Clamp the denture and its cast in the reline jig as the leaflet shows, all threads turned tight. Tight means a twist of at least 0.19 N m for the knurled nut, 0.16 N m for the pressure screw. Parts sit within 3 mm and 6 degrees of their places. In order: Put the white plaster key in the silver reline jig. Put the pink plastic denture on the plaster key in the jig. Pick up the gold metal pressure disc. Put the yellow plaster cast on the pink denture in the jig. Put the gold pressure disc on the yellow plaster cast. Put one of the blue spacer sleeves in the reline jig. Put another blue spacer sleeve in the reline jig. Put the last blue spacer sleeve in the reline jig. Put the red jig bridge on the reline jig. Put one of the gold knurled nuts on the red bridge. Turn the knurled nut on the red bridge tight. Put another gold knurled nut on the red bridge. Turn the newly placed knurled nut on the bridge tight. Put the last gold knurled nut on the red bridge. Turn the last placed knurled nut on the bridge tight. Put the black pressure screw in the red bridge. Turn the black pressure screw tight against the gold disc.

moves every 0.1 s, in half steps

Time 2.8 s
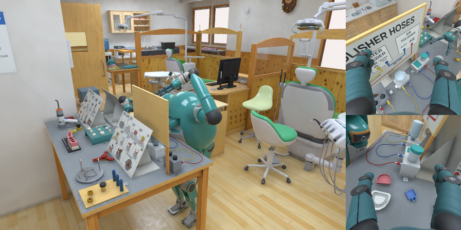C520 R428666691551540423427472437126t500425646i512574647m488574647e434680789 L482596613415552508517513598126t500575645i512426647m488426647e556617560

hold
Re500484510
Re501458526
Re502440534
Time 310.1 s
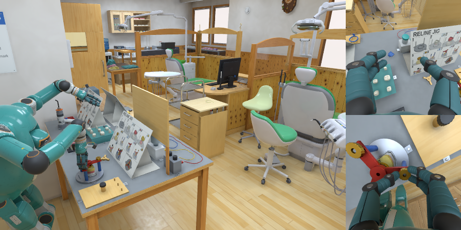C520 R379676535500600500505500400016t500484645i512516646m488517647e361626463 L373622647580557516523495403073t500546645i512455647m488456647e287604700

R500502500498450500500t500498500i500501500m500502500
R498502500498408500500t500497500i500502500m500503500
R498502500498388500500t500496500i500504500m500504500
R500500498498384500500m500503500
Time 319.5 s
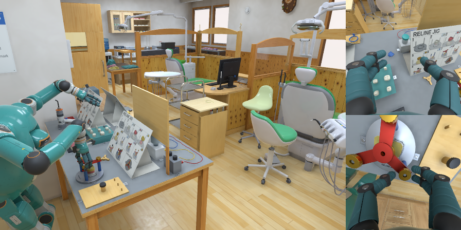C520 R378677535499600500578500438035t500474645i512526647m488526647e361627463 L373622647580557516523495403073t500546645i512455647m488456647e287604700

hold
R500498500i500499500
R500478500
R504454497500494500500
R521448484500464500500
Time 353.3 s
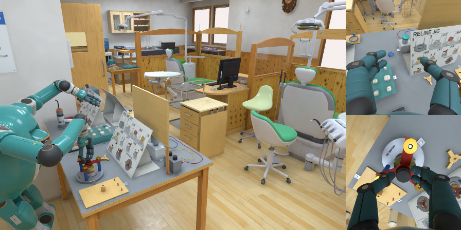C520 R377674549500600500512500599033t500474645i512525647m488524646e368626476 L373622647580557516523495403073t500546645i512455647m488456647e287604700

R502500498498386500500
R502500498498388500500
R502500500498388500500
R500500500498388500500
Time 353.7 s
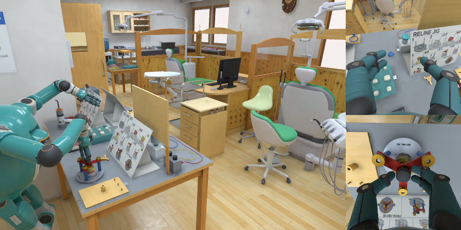C520 R377674549499600500433499575033t500474645i512525647m488524646e368627476 L373622647580557516523495403073t500546645i512455647m488456647e287604700

R500500500498388498500
R502500500498388498500
R502500500498388500500
R502500502498388500500
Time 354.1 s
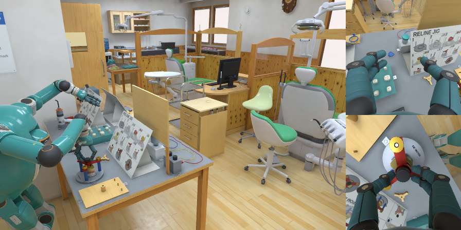C520 R378674549500600500400500501033t500474645i512525647m488524646e368627476 L373622647580557516524495403073t500546645i512455647m488456647e287604700

R500500502498388500500e500492500
R500500502498388498500
R500498500498396498500
R500500500498434500500
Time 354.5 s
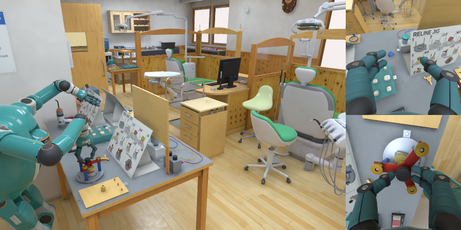C520 R378674549500600499431500428033t500474645i512525647m488524646e368626476 L373622647580557516524495403073t500546645i512455647m488456647e287604700

R500500500500476500500
hold
R500500500500500500500
Rt500504500i500496500m500496500
R500500500500502500500t500512500i500488500m500489500
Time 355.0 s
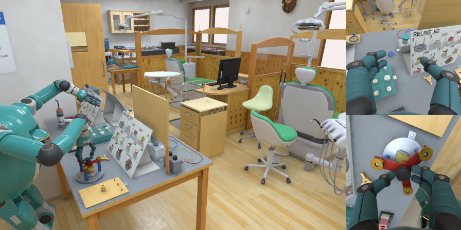C520 R378674549500600500439500421032t500474645i512524647m488524646e368626476 L373622647580557516523495403073t500546645i512455647m488456647e287604700

R500500500500506500500t500512500i500488500m500489500
R500500498500510500500t500502499i500500499m500500499
R500500498500522500500t500510495i500495497m500495497
R500502498502556500500t500520490i500487493m500488494
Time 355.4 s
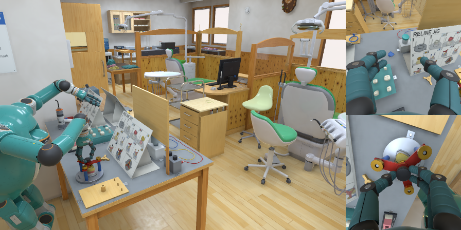C520 R378674549500600500432500426024t500478646i512520646m488519646e368626476 L373622647580557516524495403073t500546645i512455647m488456647e287604700

R500500498502590500500t500525488i500484493m500485494
R499498496502606502500t500523489
R497498496502610502500t500525489i500482494m500484495
R497498496502610500500m500484494
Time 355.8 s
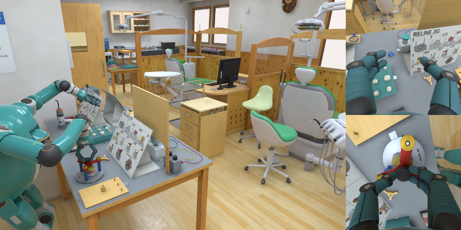C520 R378674549500600500401500490021t500479645i512518646m488518645e368627476 L373622647580557516524495403073t500546645i512455647m488456647e287604700

R495498497500610500500e500494498
R495498497502610502500
R496500499502610502500
R496500499502610500500
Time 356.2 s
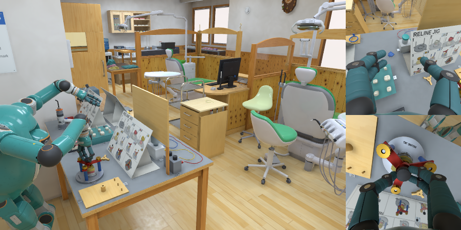C520 R378674549500600500424500565021t500479645i512518646m488518645e368626476 L373622647580557516524495403073t500546645i512455647m488456647e287604700

R494498499502610500500
R494498499502610502500e502496500
R494500501502610502500
R494498501502610502500
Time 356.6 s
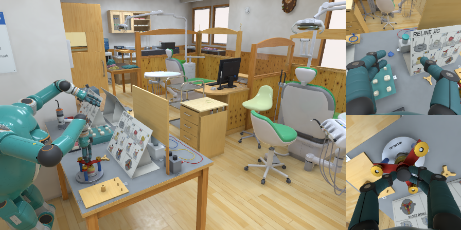C520 R378674549500600500496500600021t500480645i512518646m488518646e368626476 L373622647580557516524495403073t500546645i512455647m488456647e287604700

R494498501502606500500
R494500503502586500500
R494498503502562502500
R494498503502550502500
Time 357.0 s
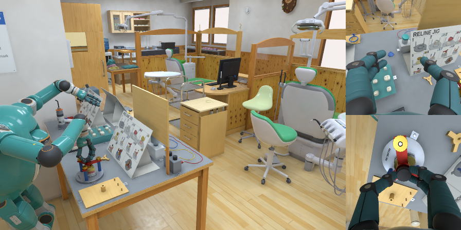C520 R378674549500600500556500583021t500480645i512519646m488518646e368627476 L373622647580557516523495403073t500546645i512455647m488456647e287604700

R497500505500548500500
R497498505500548500500
R497498505502548500500e500494500
R497500505502548500500
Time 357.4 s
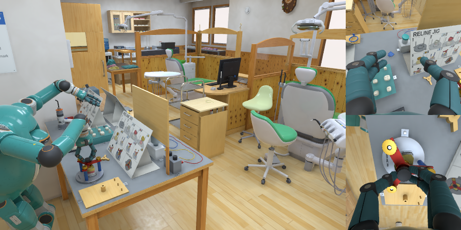C520 R378674549500600500582500558021t500480645i512519646m488518646e368627476 L373622647580557516523495403073t500546645i512455647m488456647e287604700

R497498505502548500500
R497498505502548500500
R499498504502550500500
R499498504502550500500
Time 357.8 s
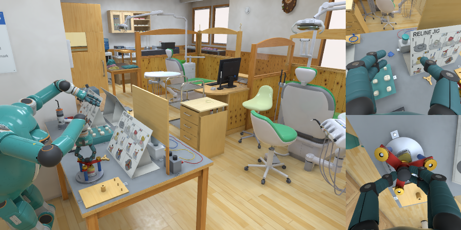C520 R378674549500600500597500525021t500480645i512519646m488518646e368626476 L373622647580557516523495403073t500546645i512455647m488456647e287604700

R499498504502548500500
R499498504502548500500
R499498504502548500500
R501498504502548500500
